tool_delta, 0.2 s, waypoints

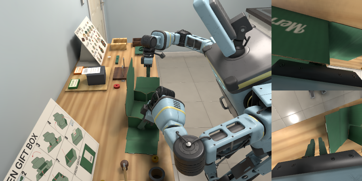R 51 656 1141, -3 99 -15, -11 -15 -98, 14. L -5 711 759, -51 86 6, -11 0 -99, 2. Base. Camera 729, -2 56 83, 100 4 0

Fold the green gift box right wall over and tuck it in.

R499500500500500500500 L512501520500503501498
